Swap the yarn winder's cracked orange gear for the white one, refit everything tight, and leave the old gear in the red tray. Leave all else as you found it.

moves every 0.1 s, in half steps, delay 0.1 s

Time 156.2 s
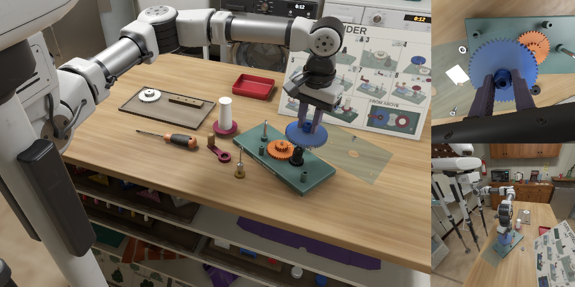C540 R566629410499600500421500562025e480574435

R561518432499482498500
R561524432499484498500
R557532435499484498500
R554542440499484498500
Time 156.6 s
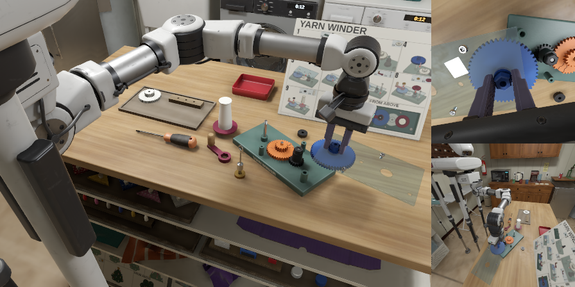C540 R579635395499600500414499551025e494577424

R548556448499484498500
R541566458499484498500
R524568473499486498500
R513562486499488498500
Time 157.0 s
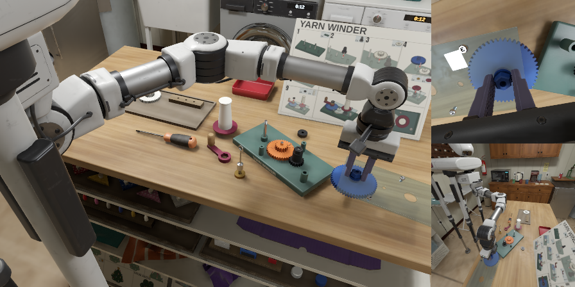C540 R587648386499600500409499541025e502584414

R505550497499492498500
R500536500
R500520500
R500504500
